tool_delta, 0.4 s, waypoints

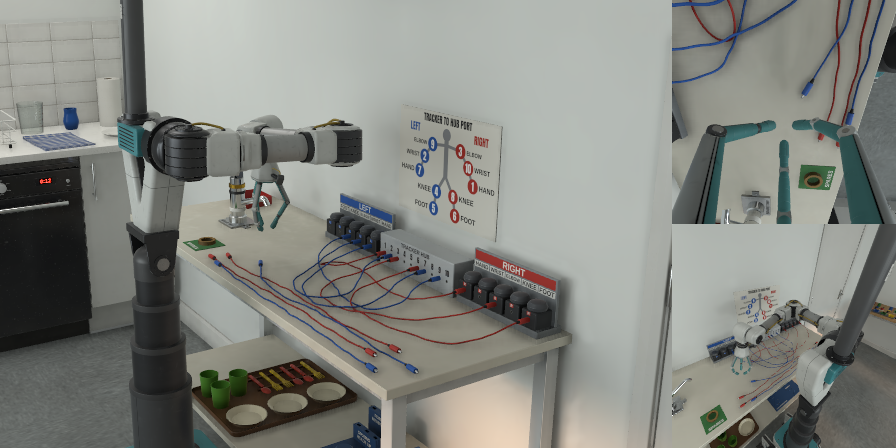R -206 735 2446, -4 99 13, -100 -3 -8, 29, tips 0 -21 199, 18 11 199, -18 10 199. Base. Camera 838, 0 29 96, 100 0 0

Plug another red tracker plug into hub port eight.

R504596534495507469499t500500500i500500500m501500499 B500500500
